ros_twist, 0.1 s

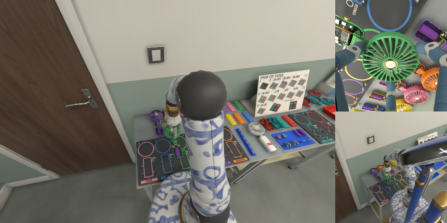R 468 16 104, 2 0 -100, 100 0 2, 90, tips 0 -54 147, 45 25 147, -46 26 146. Base. Camera 41 135 730, 67 -14 -73, -20 -98 0

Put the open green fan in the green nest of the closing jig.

twist: {linear: {x: -0.133, y: -0.113, z: -0.062}, angular: {x: 0.00, y: 0.00, z: 0.00}}
gripper: {position: 0.075}
thumb: {thumb_x: 0.000, thumb_y: 0.000, thumb_z: 0.000}
index: {index_x: 0.000, index_y: 0.000, index_z: 0.000}
middle: {middle_x: 0.000, middle_y: 0.000, middle_z: 0.000}
cmd_vel: {linear: {x: 0.000, y: 0.000}, angular: {z: 0.00}}
